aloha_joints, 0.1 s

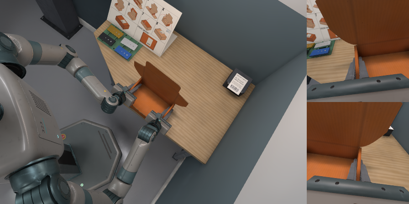R joints 8 19 -34 103 5 -46 18, 621 -85 899, 74 33 -58, 41 -91 1, 9. L joints 23 21 -74 108 -27 -100 92, 527 125 901, 75 33 -58, 41 -91 0, 9. Torso joints 917. Base. Camera 307 -290 2099, 20 23 -95, 89 -45 8
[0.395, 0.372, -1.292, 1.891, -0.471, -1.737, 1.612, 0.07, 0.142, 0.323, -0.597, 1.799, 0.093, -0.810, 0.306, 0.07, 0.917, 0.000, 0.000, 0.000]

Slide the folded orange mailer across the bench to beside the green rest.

[0.395, 0.371, -1.293, 1.890, -0.472, -1.737, 1.612, 0.04, 0.143, 0.325, -0.599, 1.800, 0.095, -0.811, 0.303, 0.04, 0.916, 0.043, 0.023, 0.000]
